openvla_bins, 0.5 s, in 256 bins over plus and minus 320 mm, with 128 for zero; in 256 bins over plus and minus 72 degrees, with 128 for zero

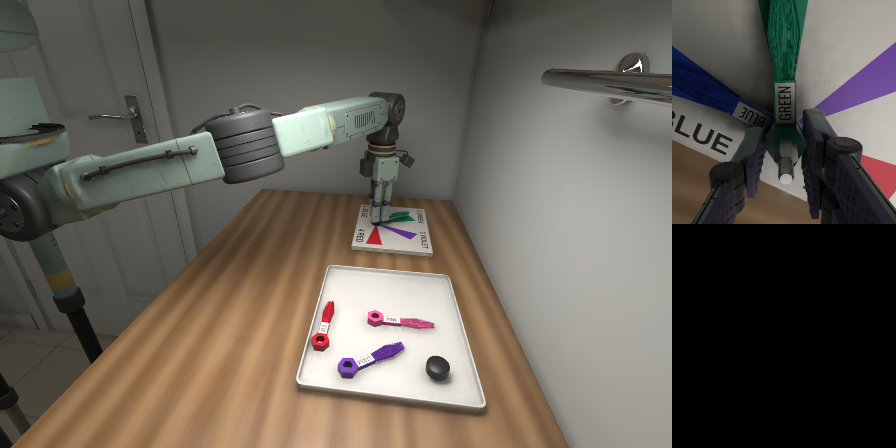R 103 -31 828, -2 89 45, 33 43 -84, 24. Base. Camera 388, 1 -89 -45

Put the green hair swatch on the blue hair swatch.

128 128 128 127 128 127 85 128 128 128
